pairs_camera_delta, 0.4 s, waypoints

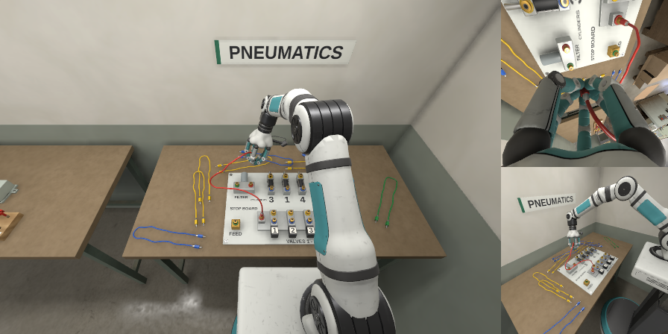R 16 -27 922, -27 81 52, -81 10 -57, 7, tips 0 -14 143, 10 -3 145, 6 8 143, -7 8 145, -11 -3 146. Base. Camera 933, 0 -64 -77

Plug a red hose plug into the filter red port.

position x=-11 y=+61 z=+75 rotation rx=-0.9 ry=-10.4 rz=-0.1 grip=+28 thumb thumb_x=-2 thumb_y=+29 thumb_z=-23 index index_x=-45 index_y=+13 index_z=-56 middle middle_x=-23 middle_y=-28 middle_z=-32 ring ring_x=+27 ring_y=-36 ring_z=-54 little little_x=+47 little_y=+9 little_z=-56 | base forward=+0 left=+0 turn_left=+0.0
